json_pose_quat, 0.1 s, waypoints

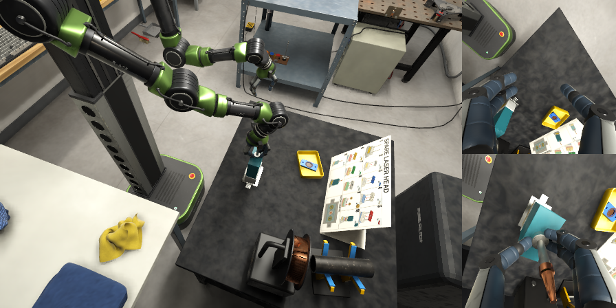R 599 -4 185, 10 4 -99, 82 56 10, 18, tips 0 -18 144, 12 16 146, -12 17 146. L 524 320 254, 0 -1 -100, 74 68 -1, 70, tips 0 44 145, 12 -43 147, -12 -43 147. Base. Camera 664 -604 1054, -16 53 -83, 94 34 4
{"right": {"position": [0.599, -0.004, 0.185], "rotation": [0.032, 0.467, 0.883, 0.042], "gripper": 0.018, "thumb": [0.000, -0.018, 0.144], "index": [0.012, 0.016, 0.146], "middle": [-0.012, 0.017, 0.146]}, "left": {"position": [0.524, 0.320, 0.254], "rotation": [0.000, 0.402, 0.916, -0.004], "gripper": 0.070, "thumb": [0.000, 0.044, 0.145], "index": [0.012, -0.043, 0.147], "middle": [-0.012, -0.043, 0.147]}, "base": [0.000, 0.000, 0.000]}

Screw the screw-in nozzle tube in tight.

{"right": {"position": [0.602, -0.003, 0.186], "rotation": [0.017, 0.801, 0.598, 0.024], "gripper": 0.003, "thumb": [0.000, 0.003, 0.135], "index": [0.012, 0.003, 0.140], "middle": [-0.012, 0.000, 0.139]}, "left": {"gripper": 0.071, "index": [0.012, -0.045, 0.147]}}
